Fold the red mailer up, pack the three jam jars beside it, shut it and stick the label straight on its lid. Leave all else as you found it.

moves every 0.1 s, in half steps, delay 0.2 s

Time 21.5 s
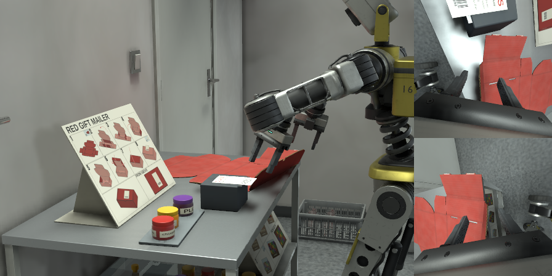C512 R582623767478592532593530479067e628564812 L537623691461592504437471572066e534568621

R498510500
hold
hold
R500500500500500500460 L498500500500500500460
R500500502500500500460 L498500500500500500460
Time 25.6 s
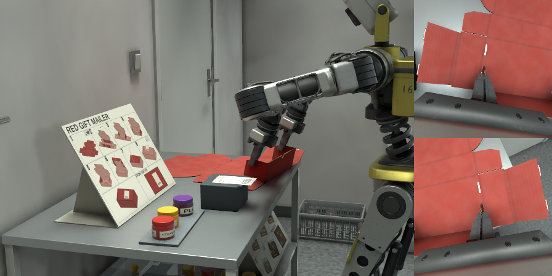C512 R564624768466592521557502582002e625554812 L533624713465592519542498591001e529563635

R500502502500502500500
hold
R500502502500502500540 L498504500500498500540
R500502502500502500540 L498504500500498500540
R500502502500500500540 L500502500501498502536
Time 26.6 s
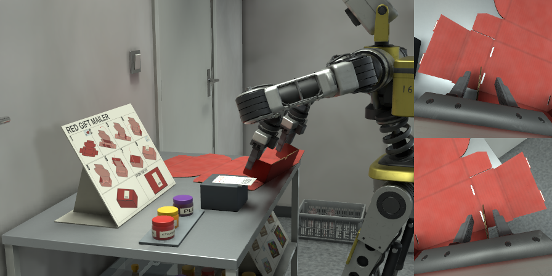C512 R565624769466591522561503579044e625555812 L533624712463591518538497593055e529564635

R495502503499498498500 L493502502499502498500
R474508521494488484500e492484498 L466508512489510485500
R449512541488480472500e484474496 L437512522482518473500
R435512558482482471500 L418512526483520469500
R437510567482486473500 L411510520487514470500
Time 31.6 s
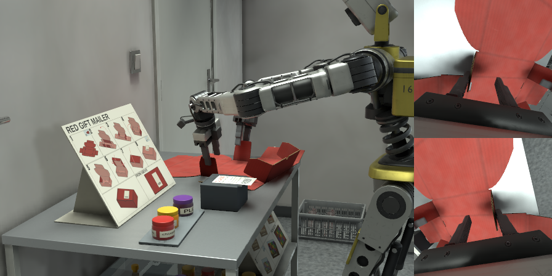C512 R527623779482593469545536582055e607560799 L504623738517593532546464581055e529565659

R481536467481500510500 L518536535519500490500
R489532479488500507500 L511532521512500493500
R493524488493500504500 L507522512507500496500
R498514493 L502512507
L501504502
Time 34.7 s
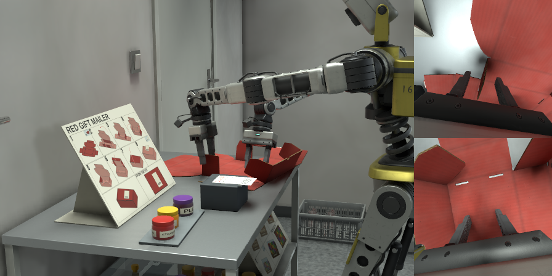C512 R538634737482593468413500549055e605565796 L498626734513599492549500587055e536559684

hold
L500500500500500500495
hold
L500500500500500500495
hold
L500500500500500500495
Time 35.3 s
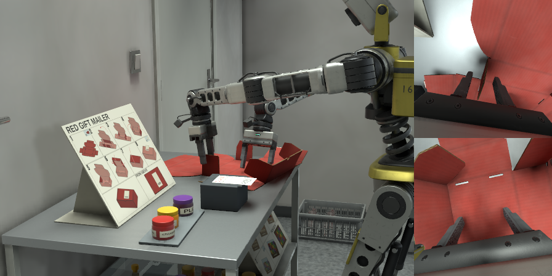C512 R538634737481593467413500549088e605565796 L497626733513599492549500587041e536559684

hold
L500500500500500500495
hold
L500500500500500500495
hold
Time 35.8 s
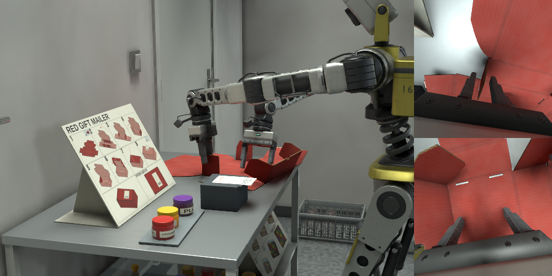C512 R538634737481593467413500549088e605565796 L497626733513599492549500587031e536559684

L500500500500500500495
hold
L500500500500500500495
hold
L500500500500500500495
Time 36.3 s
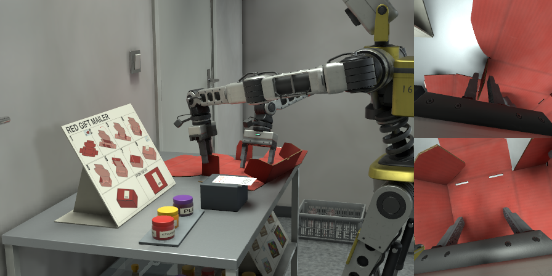C512 R538634737481593467413500549088e605565796 L497626733513599492549500587021e536559684

hold
L500500500500500500497
hold
L500500500500500500497
hold
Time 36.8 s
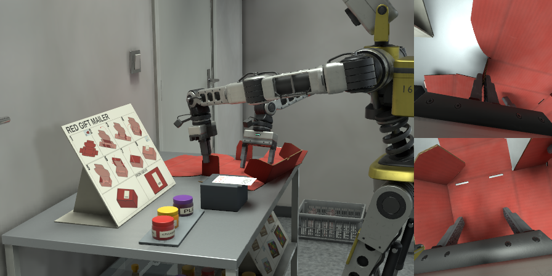C512 R538634737481593467413500549088e605565796 L497626733513599492549500587006e536559684

R502506500
R506518499500504500500e500502500
R506526499500506500500 L504498501500502500500
R504524499 L514494501499504498500
R502518500 L521490497497504495500
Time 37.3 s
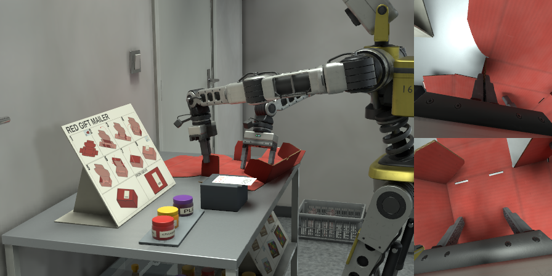C512 R539637737481593468414500550088e605566796 L498626733514599492549500587002e536559683

L529486491496504491500
L534484488497502487505
L537486484497502487500
L539488485495504486500
L541492483495504486500
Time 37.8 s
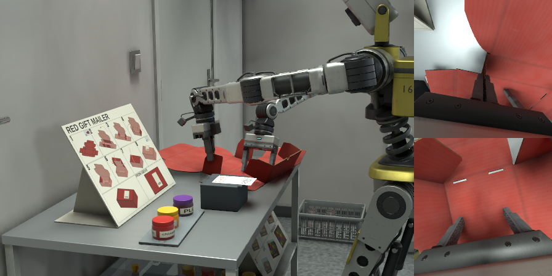C512 R539638737480592467414500551088e605566796 L501624732515598490550501587003e533558678

L541498483495504486500
L539502483498504491500
L537506484504504501500e485496453
L532510485511504515500e483498432
L530514487516502527500e485502426
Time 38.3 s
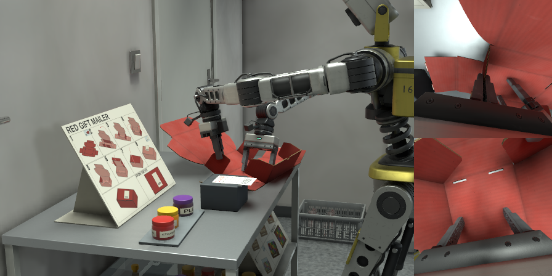C512 R539638737481592467414500551087e605566796 L509622727520597487550501587003e530559670

L530518487518502529500e491504428
L528520488518504529500e495504437
L523522489518504529500e499506446
L521522491518502527500
L519524490516502527500
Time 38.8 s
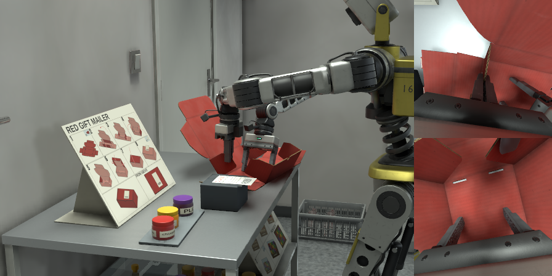C512 R539638737481592467414500551087e605566796 L515624724494600503550501586002e527558652

L518526492516502527500
L516526494515502524500
L514526495513502522500
L511524497512504519500
L509520498509504513500
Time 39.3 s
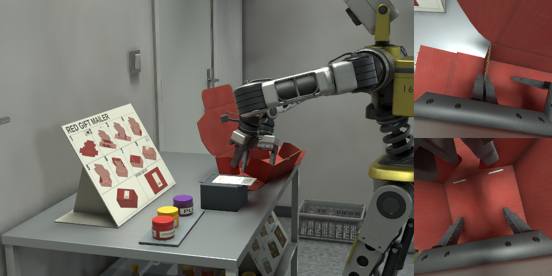C512 R539638737480592467414500551087e605566796 L519627721466592519550500587002e528561641

hold
L503512503500502498500
hold
hold
L501510502
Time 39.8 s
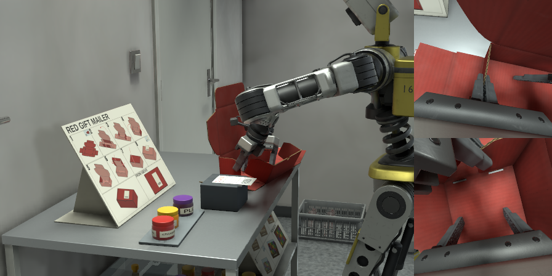C512 R539638737480592467414500551087e605566796 L521629721455586526550500586002e529564639

R500512500502500499500 L501510502499502496490
R500498498502498499500
R500470498500496500500
R501428502500496500500
R513408522505498497500
R533418549512500495500e524442537 L502510500499502498500
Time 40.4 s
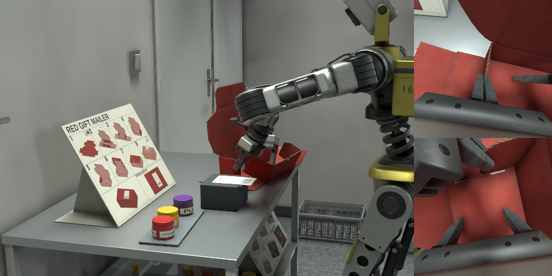C512 R539635737482593467413500550088e605565796 L521630721456586526550500586002e529564639

R551436570514500491500e541444545
R561452580517500490500e551452545
R566466584517500490500e552462539
R570484585517500490500e561472539 Le499498504
R564502575515500489500e558486532
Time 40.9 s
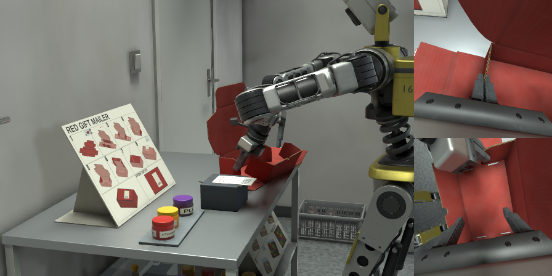C512 R549615750486596477413499549088e613551806 L521630721456586526551500586002e529564639

R546522556510500492500e540496520
R524532537e522506509
R502528519e506514501
R485520511e493512496
R472514512
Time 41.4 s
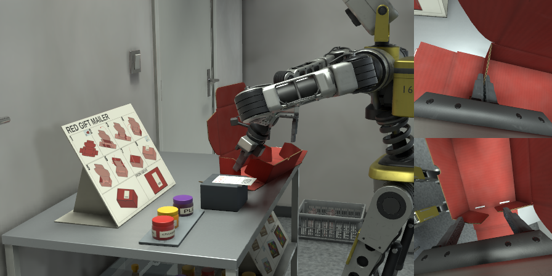C512 R563616767493599488413500549088e626548813 L521630721456586526551500586002e528564639

R470516513
R473518510
R480520506
R491524502
R498524500
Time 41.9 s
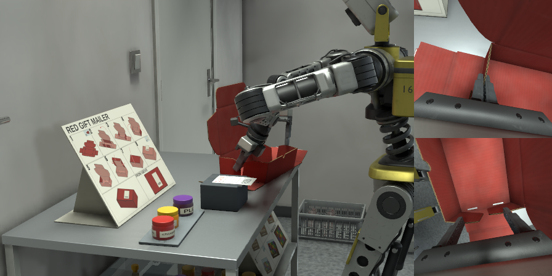C512 R557620771493599487413500549087e622551811 L521630721455586526551500586002e528564639

hold
R502522499
hold
hold
R504522499500500498494 L502510500499502496540
L502510500499502496540
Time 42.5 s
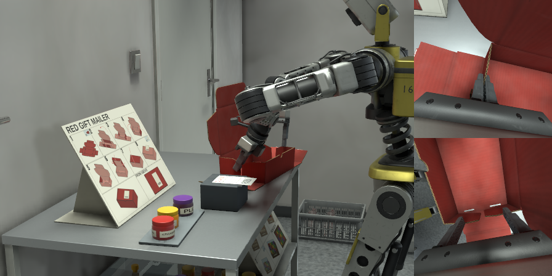C512 R555621771493599488413500549086e621551811 L521630721455586526551500586002e528564639

L502510500499500498540
L498502501498500500515
R505522497
L498500500
L503496495495498488500
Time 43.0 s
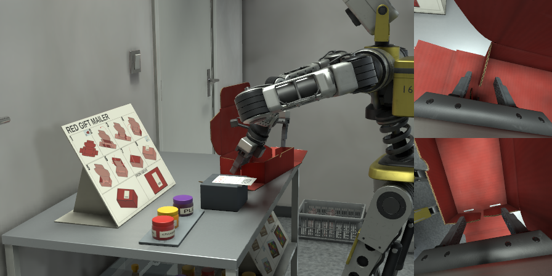C512 R555621771492599489413499549080e621551811 L521631721457586526551500586050e529564639

L515488487481496467500
L531482481471496450500
L549488475468498443500
L557496487473500450500
L555500517483500469500e497498547
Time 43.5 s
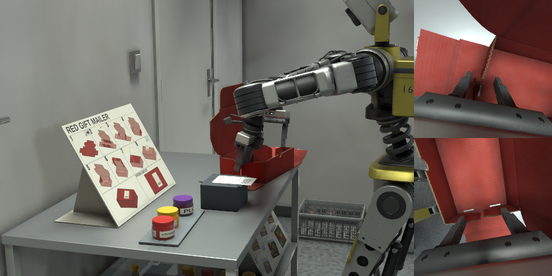C512 R555621771492599489413499549080e621551811 L526628717481598511549500587050e528561641

L554500542493500488500
L555500546
L555500538
L549500526
L539502516
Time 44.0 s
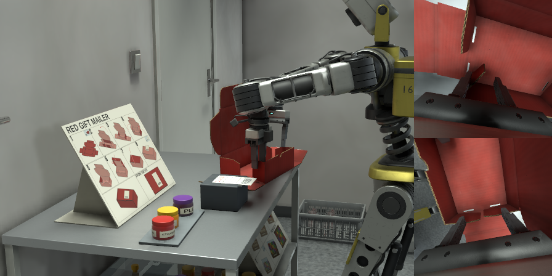C512 R555621771492599489413499549080e621551811 L543628724499600500549500587050e528561655

L529502507
L520502503
hold
L489502495
L457502481
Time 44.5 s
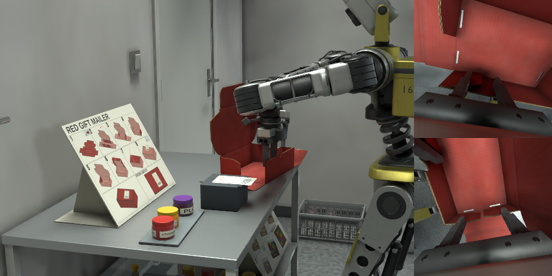C512 R555621771492599489413499549080e621551811 L549627726499600500549500587050e528562658

L431500463
L419500442e494482433
L427490435e495476425
L443474439
L449462447503500497500
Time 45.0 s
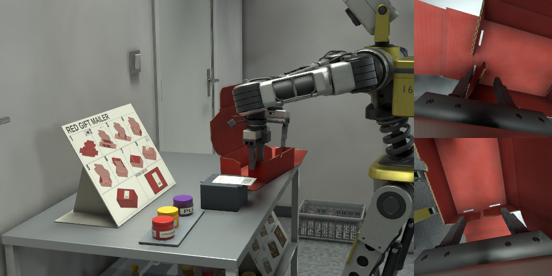C512 R555621771492599489413499549079e621551811 L534627715500600500549500587050e527559644

L448458452510500494500
L442466451517500490500
L435480445524500485500
L442492451524500487500
L467496474
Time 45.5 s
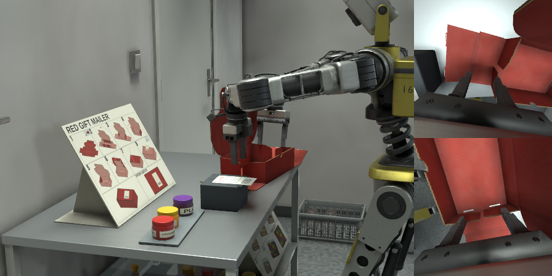C512 R555621771492599489413499549079e621551811 L519618701507599513549485586050e530555624

L491500494502500499500
hold
hold
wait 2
L499502504
hold
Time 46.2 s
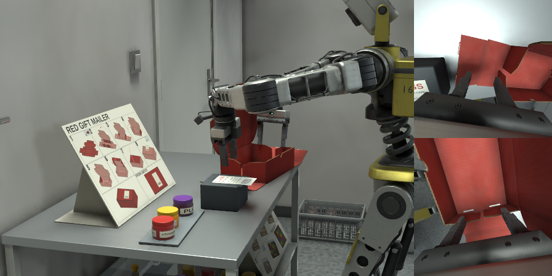C512 R555621771492599489413499549079e621551811 L515617697510598518548479585050e532555619

hold
hold
L466520478506502491460
L435538454510504484460
L419548442513504480460
L426546449512504482483e500518510
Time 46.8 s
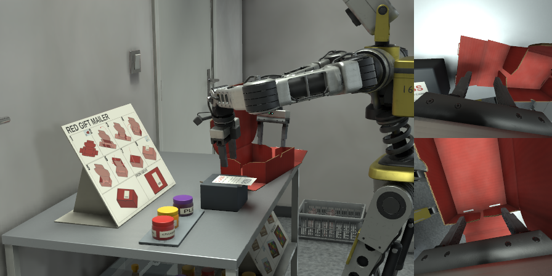C512 R555621771492599488413499549080e621551811 L512618696512597520548477584048e532556619

L446552467512502486500e495520521
L472556487513502489500
L499550514517502490500
L518536537521500489500
L531520559528500484500
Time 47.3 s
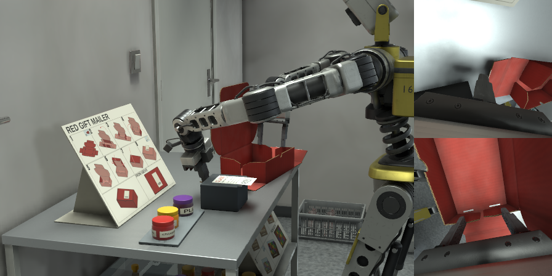C512 R555621771492599489413499549080e621551811 L497632685528591530546460579000e532562622

L537500569533500481500
L532468557524500485500
L527444541
L525430533502500500500
L528428529e499468477
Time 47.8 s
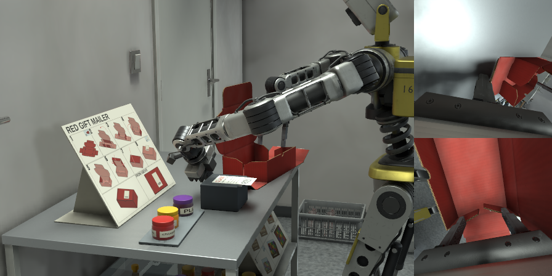C512 R555621771492599489413499549080e621551811 L504632698539576551538436566000e533568624

L542436533499496506500e500466473
L548450530498494510500e505472470
L552464531498494510500e506478477
L546476532496496507500
L528488521
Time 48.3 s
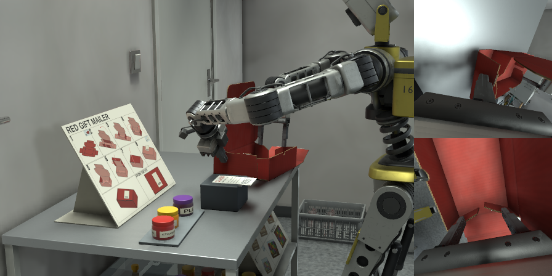C512 R556621771494599488413500549081e621551811 L512617705533579552540439568000e534561618

L508496508500500500500
hold
L498502501
L498502501500500500500
hold
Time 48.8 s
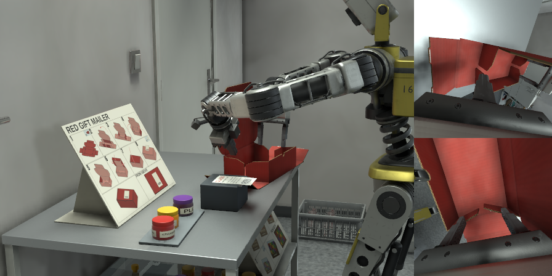C512 R555621771492599488413499549080e621551811 L519613709530581551540441570000e534559617

R507518504 L508510510499498504540
R512518509 L524526528498492510540
R517518514 L535534543498486518540
R521518515 L534526555500482527518
R520520511 L530522555502482533500
